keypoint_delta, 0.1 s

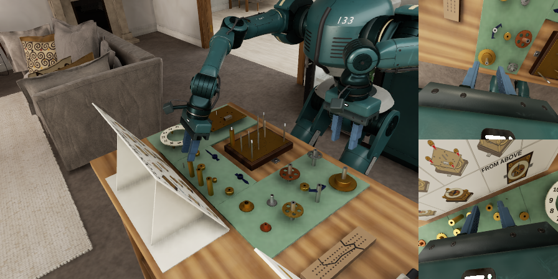R -116 531 721, -33 93 -15, -41 0 91, 38. L 287 449 613, -1 100 0, -56 0 83, 38. Base. Camera 621, -6 56 83, 99 10 0

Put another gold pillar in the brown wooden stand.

R500510500 B500500500
